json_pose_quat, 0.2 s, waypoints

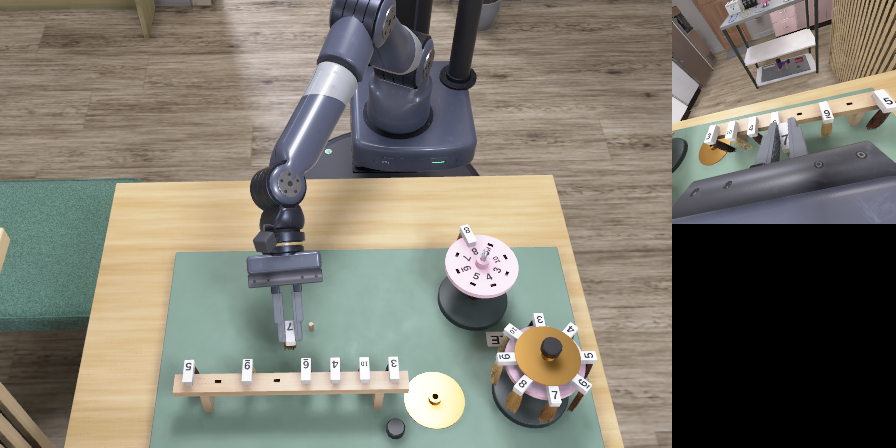R 759 -223 143, 84 8 -53, 9 -100 0, 14. Base. Camera 1304 -160 1144, -60 1 -80, 1 100 0
{"arm": {"position": [0.759, -0.223, 0.143], "rotation": [0.022, -0.874, -0.039, -0.484], "gripper": 0.014}, "base": [0.000, 0.000, 0.000]}

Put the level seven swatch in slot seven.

{"arm": {"position": [0.729, -0.189, 0.148], "rotation": [0.055, -0.870, -0.100, -0.480], "gripper": 0.009}}
